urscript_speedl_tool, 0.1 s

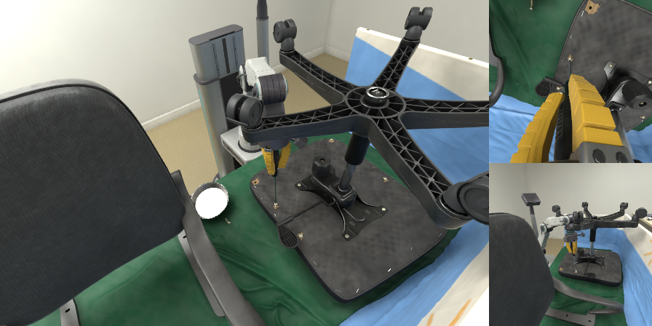R 42 545 473, 2 99 -13, 38 12 92, 16. Camera 1549, -6 74 67, 100 9 0

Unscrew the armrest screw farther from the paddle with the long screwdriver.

speedl(in_tool([0.002, 0.003, 0.014, -0.02, 0.00, -1.01]), a=5)
rq_move(244)
